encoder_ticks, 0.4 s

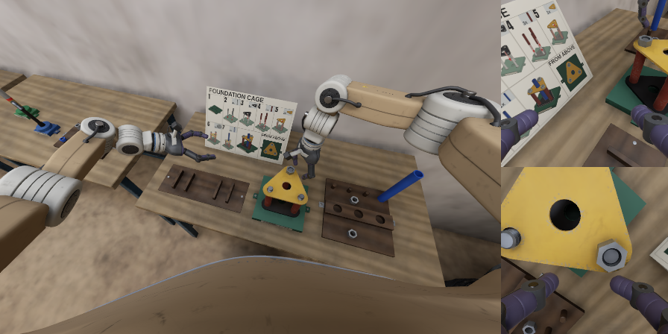R joints 72 22 -86 73 -81 -16 124, 424 -215 206, 1 0 -100, 96 27 1, 45, tips 0 -31 146, 0 31 147. L joints 49 18 -32 39 -68 6 95, 522 109 252, 25 -83 -50, -96 -28 0, 83, tips 0 50 146, 0 -50 146. Torso joints 730. Base. Head -5 57. Camera 87 -6 774, 54 -5 -84, -9 -100 0
2865,2299,1066,2880,1123,1868,3457,45,0,-31,146,0,31,147,2607,2253,1688,2488,1278,2113,3128,83,0,50,146,0,-50,146,730,0,0,2048,1991,2697

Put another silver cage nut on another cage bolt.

2951,2422,881,3093,1232,1939,3136,46,0,-31,147,0,31,147,2608,2252,1688,2487,1278,2113,3128,83,0,50,146,0,-50,146,730,0,0,2048,1990,2696
